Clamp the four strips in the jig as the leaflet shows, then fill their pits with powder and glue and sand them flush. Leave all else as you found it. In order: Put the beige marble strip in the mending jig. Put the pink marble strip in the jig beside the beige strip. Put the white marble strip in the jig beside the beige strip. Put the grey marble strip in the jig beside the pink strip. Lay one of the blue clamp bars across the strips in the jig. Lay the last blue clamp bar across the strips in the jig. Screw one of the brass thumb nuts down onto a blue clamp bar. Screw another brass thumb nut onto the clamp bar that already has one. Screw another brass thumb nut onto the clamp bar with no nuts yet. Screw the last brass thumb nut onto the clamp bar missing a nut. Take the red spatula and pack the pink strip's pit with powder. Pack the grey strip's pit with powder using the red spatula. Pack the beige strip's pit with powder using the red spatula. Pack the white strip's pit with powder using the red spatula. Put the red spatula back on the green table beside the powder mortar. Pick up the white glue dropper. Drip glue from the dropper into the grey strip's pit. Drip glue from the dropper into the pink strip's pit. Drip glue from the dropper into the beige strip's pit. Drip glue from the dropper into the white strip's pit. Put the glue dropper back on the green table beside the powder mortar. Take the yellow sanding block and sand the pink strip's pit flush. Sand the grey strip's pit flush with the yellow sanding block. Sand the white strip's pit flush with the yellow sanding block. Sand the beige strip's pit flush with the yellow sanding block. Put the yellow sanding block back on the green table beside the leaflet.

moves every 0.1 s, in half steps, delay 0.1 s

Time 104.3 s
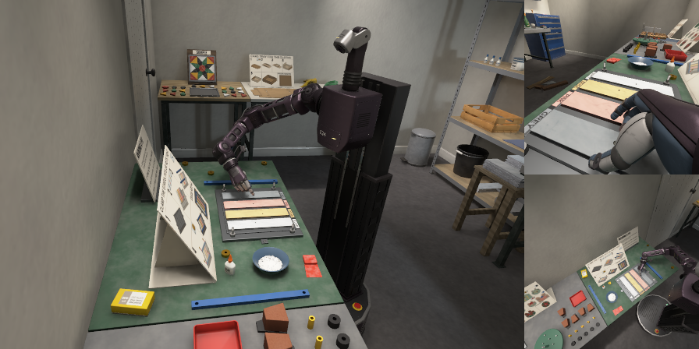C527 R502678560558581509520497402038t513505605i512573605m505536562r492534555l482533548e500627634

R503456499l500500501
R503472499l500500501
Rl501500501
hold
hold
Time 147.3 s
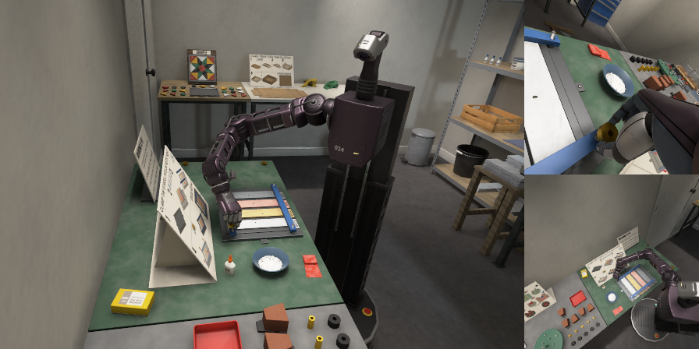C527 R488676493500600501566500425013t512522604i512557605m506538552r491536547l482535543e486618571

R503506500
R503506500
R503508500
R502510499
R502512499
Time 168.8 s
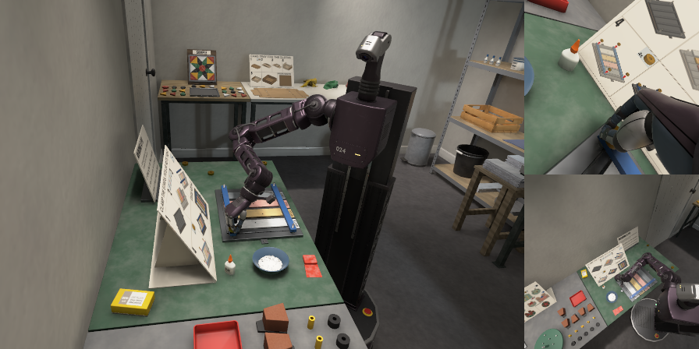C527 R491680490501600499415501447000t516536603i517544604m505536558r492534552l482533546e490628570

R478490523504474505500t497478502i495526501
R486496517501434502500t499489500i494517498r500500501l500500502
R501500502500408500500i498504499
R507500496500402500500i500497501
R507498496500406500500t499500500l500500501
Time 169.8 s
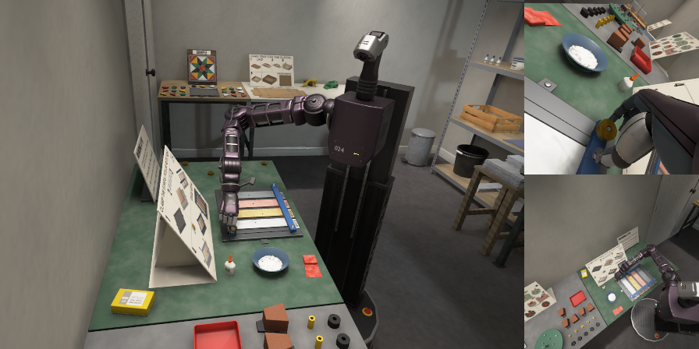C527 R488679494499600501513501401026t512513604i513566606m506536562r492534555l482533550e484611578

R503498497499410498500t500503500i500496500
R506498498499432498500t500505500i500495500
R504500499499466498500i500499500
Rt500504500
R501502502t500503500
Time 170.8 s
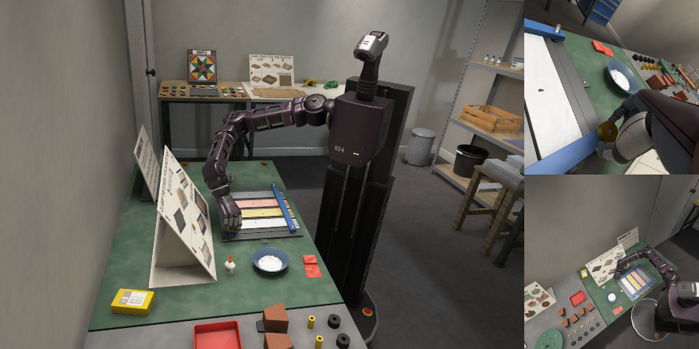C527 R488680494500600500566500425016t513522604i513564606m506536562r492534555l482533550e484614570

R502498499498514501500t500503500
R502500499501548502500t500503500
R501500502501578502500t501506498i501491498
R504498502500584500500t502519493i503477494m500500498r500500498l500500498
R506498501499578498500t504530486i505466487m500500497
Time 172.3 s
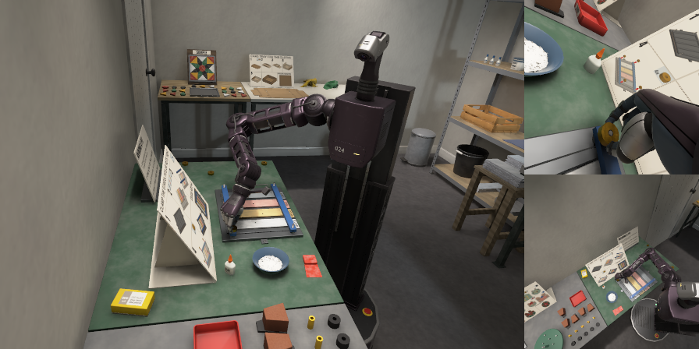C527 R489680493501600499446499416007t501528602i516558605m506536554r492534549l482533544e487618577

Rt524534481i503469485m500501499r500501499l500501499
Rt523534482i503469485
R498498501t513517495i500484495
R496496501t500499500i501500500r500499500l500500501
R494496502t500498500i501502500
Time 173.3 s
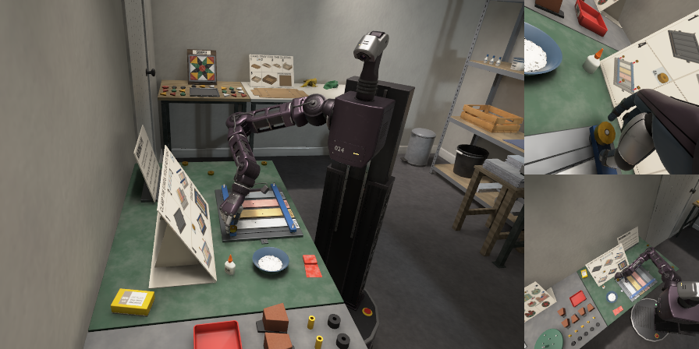C527 R488679493501600500445500417028t508513603i514570605m506536558r492533551l482533546e486618577

Rt504500501i498496500m500500504
Rm500501503
Rt502500500r500500501l500500501
R502500499t501500500r500500501l500500501
R503500497m500500501
Rl500499501
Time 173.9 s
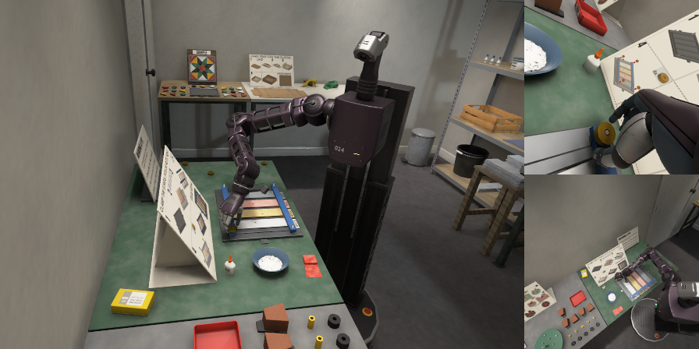C527 R488679493501600500445500417026t512513604i512566605m506537562r492533555l482533549e486618577

hold
hold
R500478500
R500458500
R502448499
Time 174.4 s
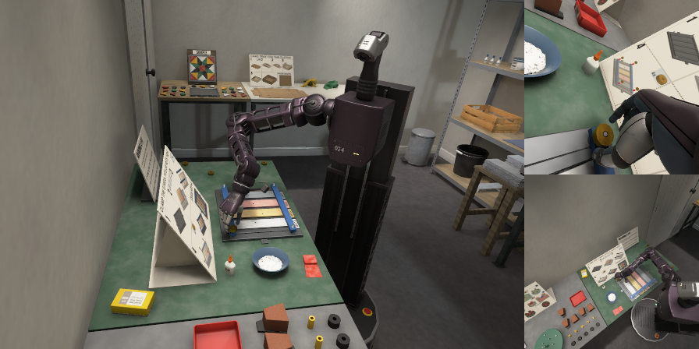C527 R488675493501600500445500417026t512513604i512566605m506536562r492533555l482533550e486616577

R503456500
R502472499
hold
hold
hold
B500500498
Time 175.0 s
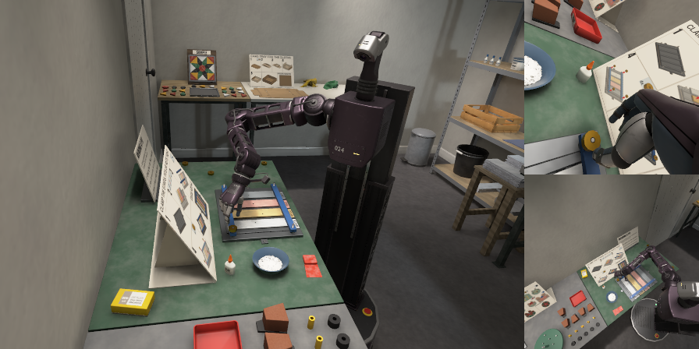C527 R488669493501600500445500417026t512513604i512566605m506536562r492533555l482533550e485614578

R503498500 B501500490
B502499478
B504498466
B505498455
B506497445
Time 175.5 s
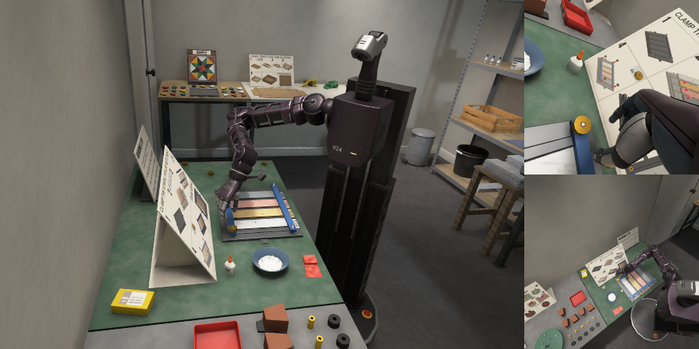C527 R481669503501600500437500422026t512513604i512566605m506536562r492533555l482533550e487614588

B506497437
B507496430
B507496425
B508496421
B508496420
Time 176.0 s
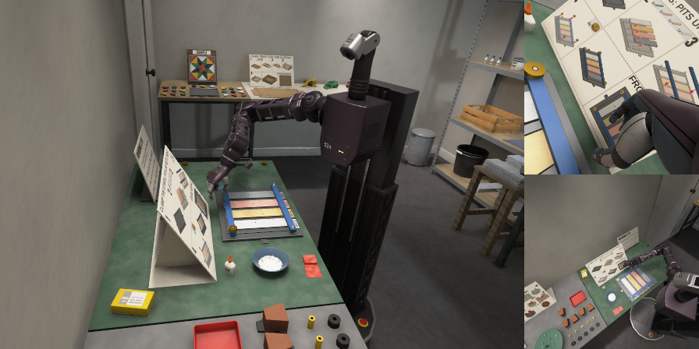C527 R469669534501600499419500441026t512513604i512566605m506536562r492533555l482533550e496614614

B508496421
B508496423
B508496425
B507496431
B506497439
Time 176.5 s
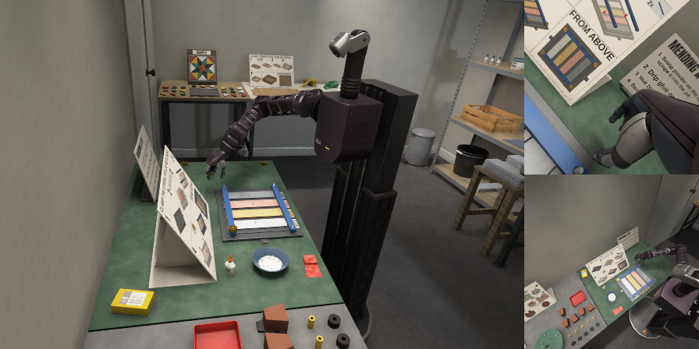C527 R464669565500600499407500463026t512513604i512566605m506536562r492533555l482533550e509614635

B505498447
B504498458
B503498470
B502499481
hold
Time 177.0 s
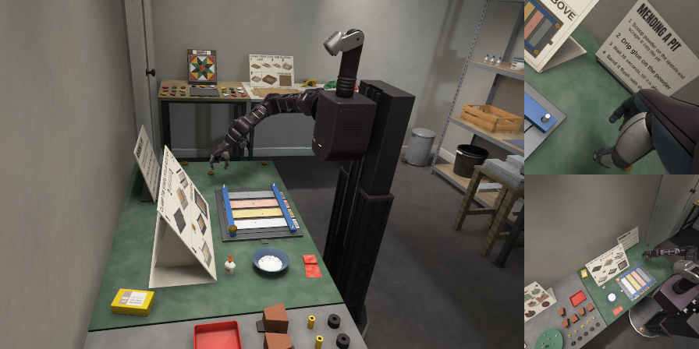C527 R466669586500600499402500478026t512513604i512566605m506536562r492533555l482533550e523614648

hold
R500498500 B500500500
R493500513500492500500
R485500529500484500500t500499500i500501500
R475504550500474500500
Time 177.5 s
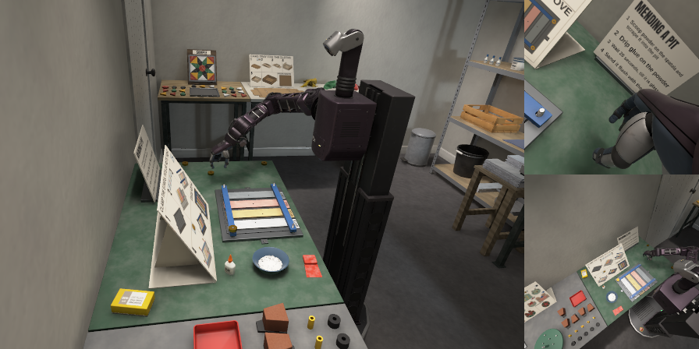C527 R465669589500600499403500475026t512513604i512566605m506536562r492533555l482533550e524613650

R465506563502466500500t500498500i500502500
R460514570502464500500i500501500
R463522566500466502500
R468522553500472502500
R478516536500480502500
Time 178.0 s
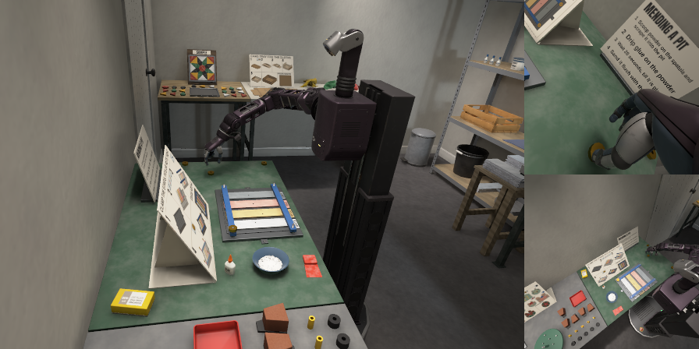C527 R455673606500600500415500448028t512511604i512567605m506536562r492533555l482533550e527608653

R490508517
hold
R502500498
hold
hold
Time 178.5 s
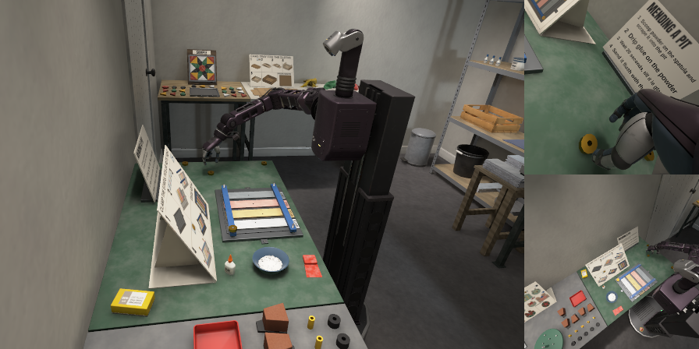C527 R454674608500600500417500444028t512511604i512567605m506536562r492533555l482533550e527608653

hold
R502520498
R502540498502498500500
R502556498
R502556500
R502546498
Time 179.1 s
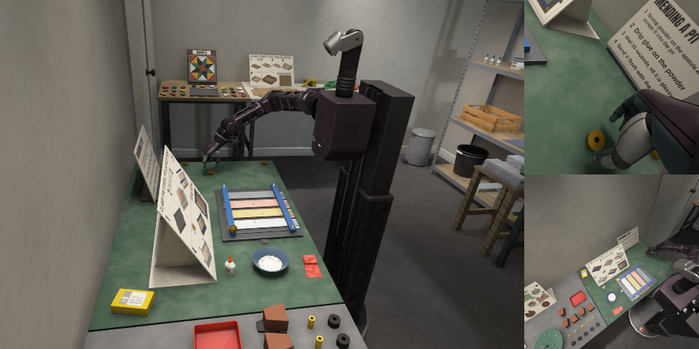C527 R454683608500600500418500443028t512511604i512567605m506536562r492533555l482533550e526613651

R502530498
hold
hold
hold
Rt500505500i500495500
R500500498
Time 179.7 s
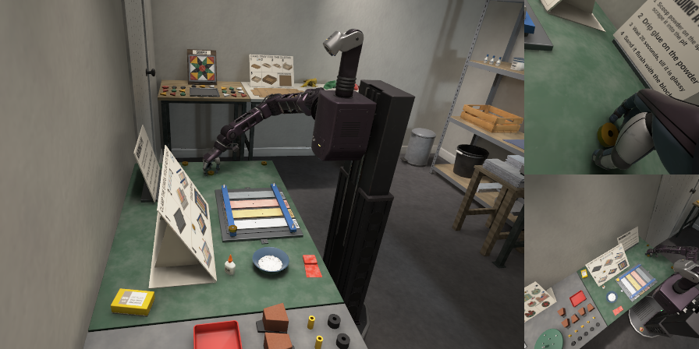C527 R454688608500600500418500443028t512511604i512567605m506536562r492533555l482533550e525615650

Rt500505500i500495500
Rt500504500i500495500
Rt500504500i500495500
Rt500504500i500495500
Rt500504500i500494500
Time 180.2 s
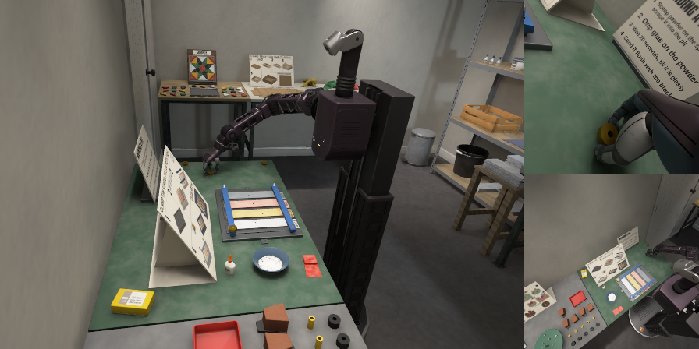C527 R454688608500600500418500443018t512518604i512560605m506536562r492533555l482533550e525615650

Rt500504500i500494500
Rt501502500i501496499
Rt501509498i502490497m500500498r500501499l501500499
Rt502515496i503484495m500500497r500500498l501500498
Rt501518495i502483495r500500497
Rt501518495i502482495m500500497l501500498
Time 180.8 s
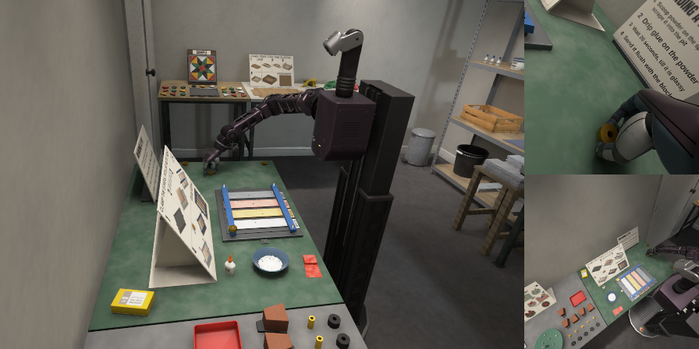C527 R454688608500600500418500443014t513520604i513557605m506537561r492534554l482533549e525615650

Rm500500497r500500498l501500498
R502488498t502518495r500500498
R502468500m500500497r500500498l500500498
R500438496500498500500
R503414490500494500500i503483494m500500497r500500498l500500498
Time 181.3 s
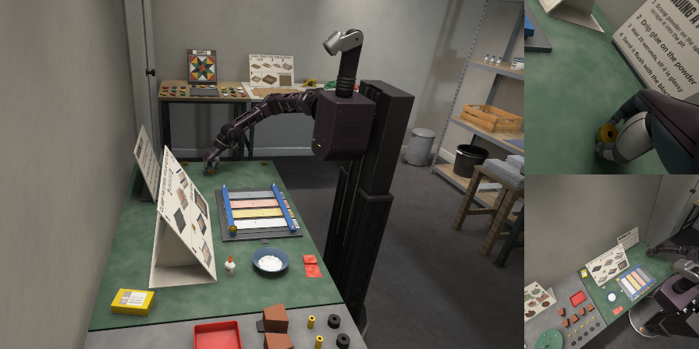C527 R454686609500600501418500443013t512521604i512556605m506537557r492533551l483533546e526613651

R510414479500486500500
R518438464500472500500
R521464452498462500500m500501499r499501499l500501499
R522480448498460500500
R524488448500460500500
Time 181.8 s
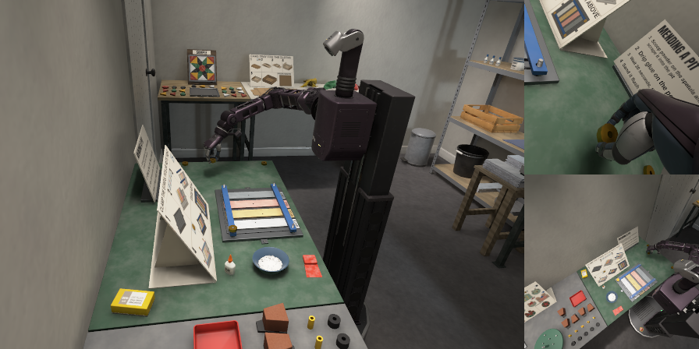C527 R457669602499600500429500430013t512520604i513556605m506537554r492533549l482533544e527607653

R524490448500460500500
R524490448500460500500r500501499l500501499e479506486
R524492446500460498500e476504483
R526496446500460498500
R524498446500460500500
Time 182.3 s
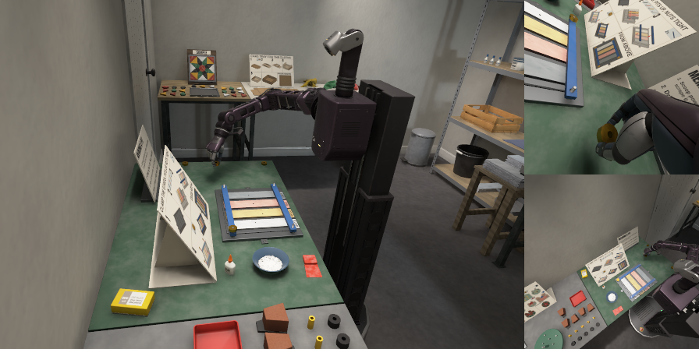C527 R463667588500600500461500408014t512520604i513556605m506538553r492535547l482534543e521609649

R524500448500460500500
R524500448500460500500
R524502448500460500500
R524504448500460500500
R523510452500462500500
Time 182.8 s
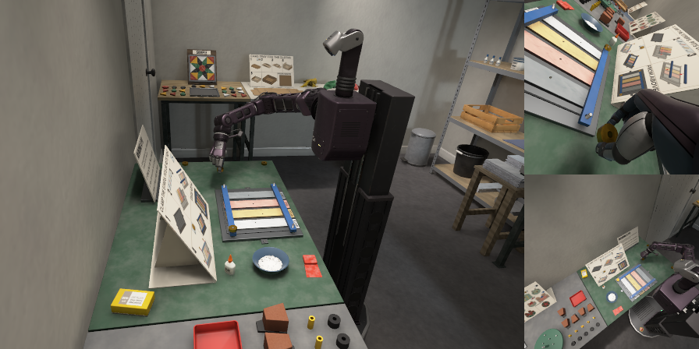C527 R469667575499600500496500400014t512520604i513556605m506538553r492535547l482535543e514614642

R523516454498464500500
R518524464500472500500
R510534479500484498500
R505530494t503519495r500501500
R502516500500500500500
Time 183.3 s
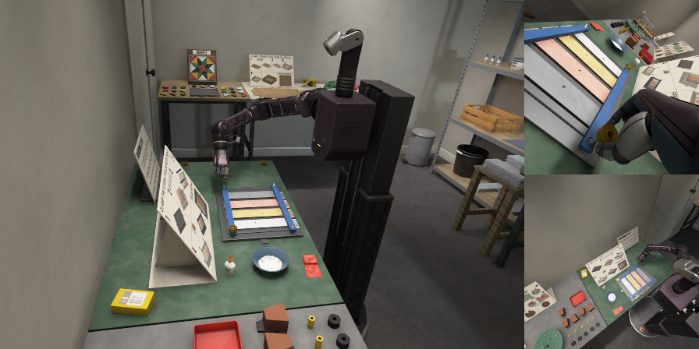C527 R473674567500600500520500402014t512521604i513556605m506538553r492535547l482535543e510619636

hold
hold
hold
R502502498
R502504498
R502506498
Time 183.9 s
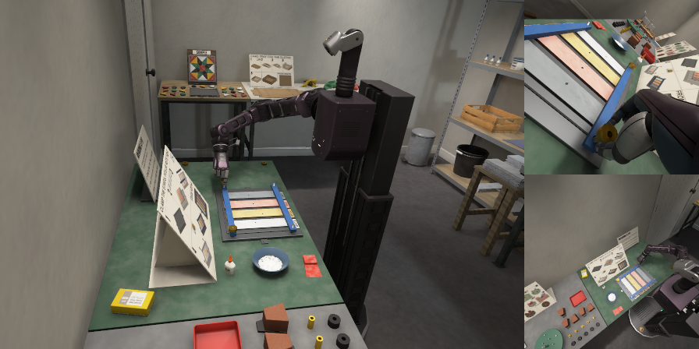C527 R473675567500600500519500402014t513521605i513556605m506538553r492536547l482535543e511619636

R502506498
R502506498
R500506498
R500506498
R502508498
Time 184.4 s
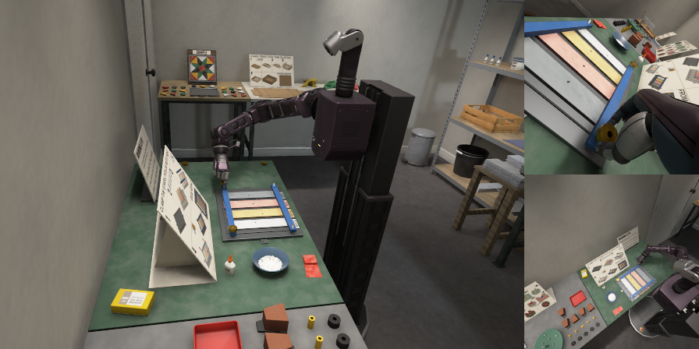C527 R473677567500600500519500402014t513521605i513556605m506538553r492536547l482535543e511620636

R502510498
R502510498
R500508498
R500504498
R502498498
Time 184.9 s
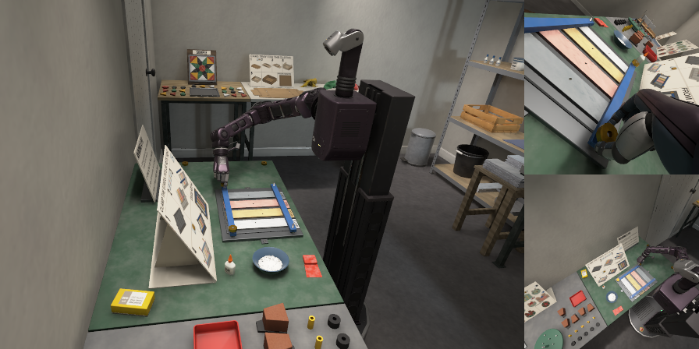C527 R473679567500600500519500402014t513520605i513556605m506538553r492536547l482535543e511621635

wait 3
R500500498
hold
R500500500t501512497i501490497
R498500504t500502500i500498500
R495502512t500498500i500502500
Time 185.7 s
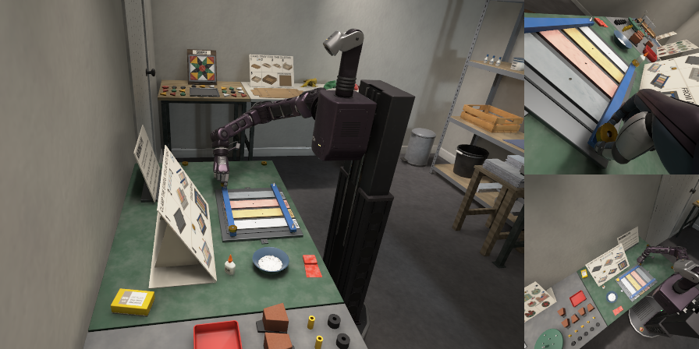C527 R473679567500600500519500402014t513520605i513556605m506538553r492536547l482535543e511621635

R493502523t500496500i500503500
R488502533t500491500i501505500m500500501r500500501l500500501
R474500535t500481500i501515499m500499505r500499504l501498502
R464502538t499481500i501516499m500500505r500499503l500499504
R471502543i500510499m500500505r500499506l500499503
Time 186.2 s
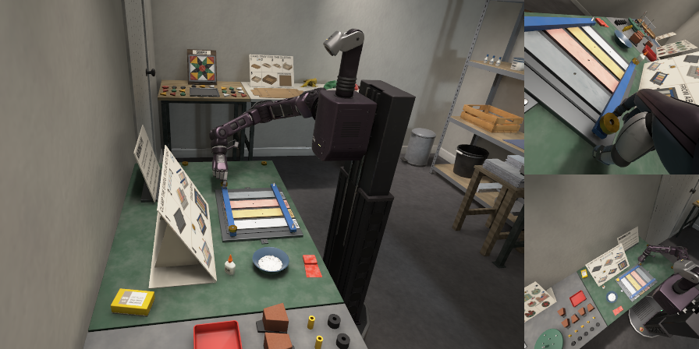C527 R471679572500600499520499402033t513512605i513577605m506537555r492535549l482534544e512620636

R491500543m499500505r500499504
R514500540i501496501r500499504l500500503
R531500529i502493502r500500502
R545500509i505492503m500500501
R550500485i505495502
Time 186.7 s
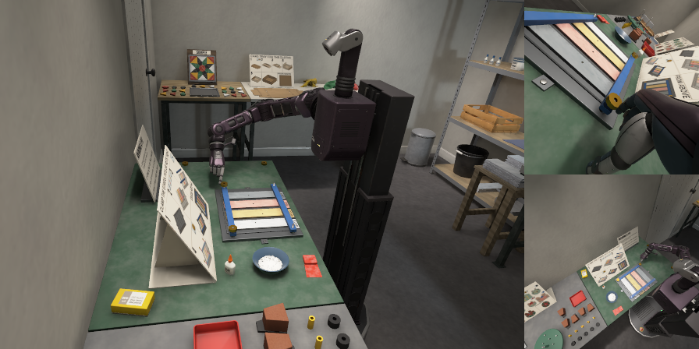C527 R468679582499600500518500402051t512498605i509585604m505537562r492534555l482533548e515619640

R534498463i505500500l501500501
R511500457
R489500457i501506499
R471500469i499507499
R459498490i497506499
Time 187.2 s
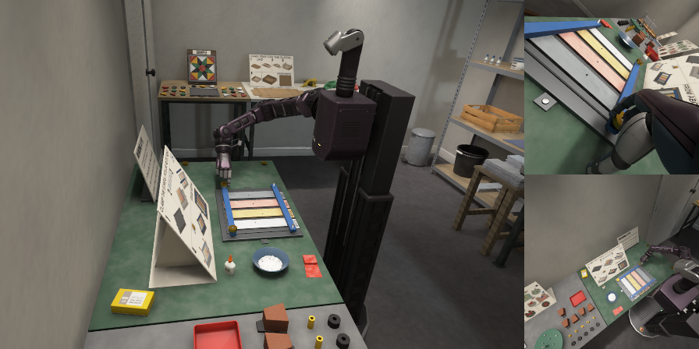C527 R475679575500600500520500402046t512498605i517577606m505537562r492534555l482533550e515620640

R459498512i496502499
R471498531i496498500
R490500541i498495501
R514500542i498492502e517484526
R527500533i500491503
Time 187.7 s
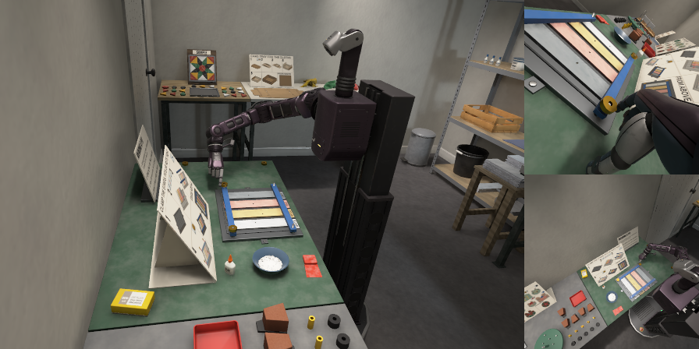C527 R467679578500600500519500402052t512498605i511588603m505537562r492534555l482533550e512621637

Ri503492503
R512498503
Ri501500500
hold
Ri500502499
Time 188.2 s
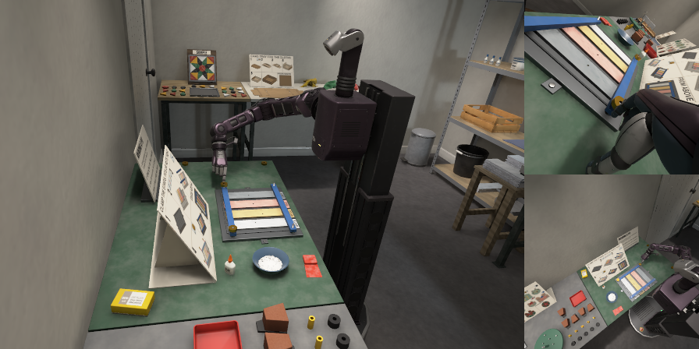C527 R470679582500600500519500402047t512498605i512578606m505537562r492534555l482533550e515618641

hold
hold
R502500500i500501500
hold
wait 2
R519498492
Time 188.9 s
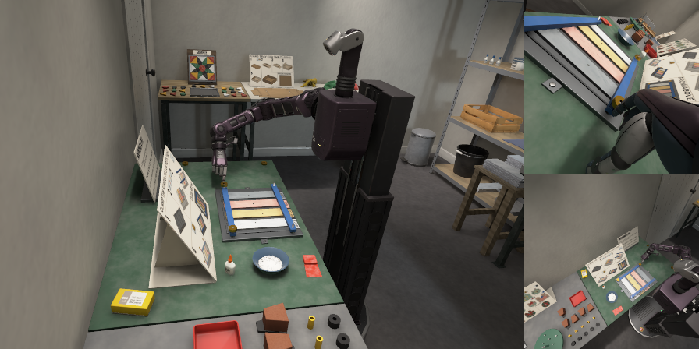C527 R470679583500600500519500402048t512498605i512581605m505537562r492534555l482533550e515618641

R532496483
R531496469
R517498458
R495500455i500506499
R474500461i499508498
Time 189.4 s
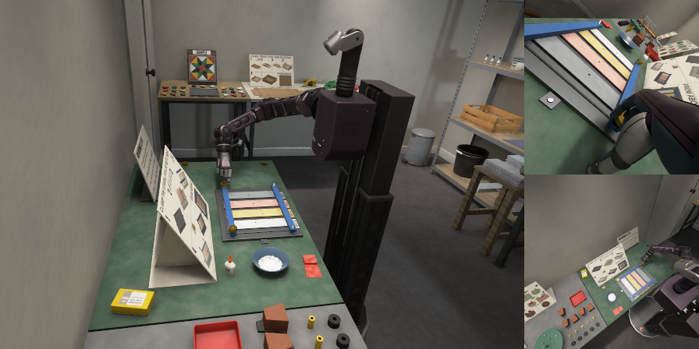C527 R475679576500600500520500402046t512498605i515576607m505537562r492534555l482533550e515619640

R460498482i498508498
R457498505i498503499
R469500527i498499500
R486500539i498496501
R510500539i499495501
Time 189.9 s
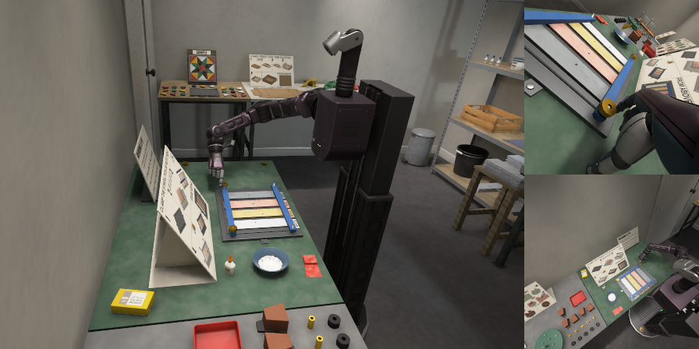C527 R467679577500600500519500402052t512498605i512588603m505537562r492534555l482533550e512620636

R527500533i501492502
R541500512i503493502
R547500491i503496501
R533498471i502499501
R517500458
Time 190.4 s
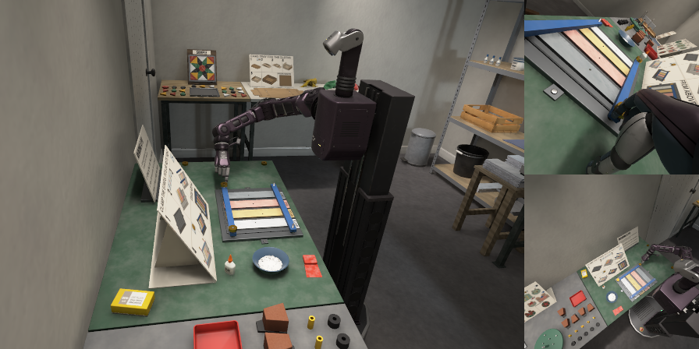C527 R475679580500600500519500402046t512498605i513575606m505537562r492534555l482533550e517619642

R495500457i500505499
R476500463i499508498
R460498482i498509498e475502475
R453498503i497505499
R465498526i497500500
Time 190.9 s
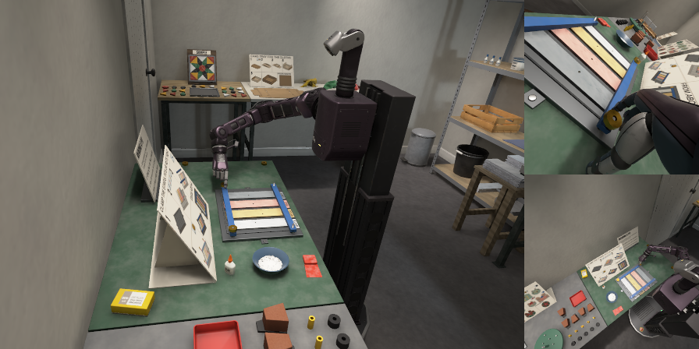C527 R471679573500600500520500402051t512498605i515585604m505537562r492534555l482533550e513621637

R484500540i497497501
R510500541i498494501
R529500533i500492502
R541500514i503492502
R545500493i503496501
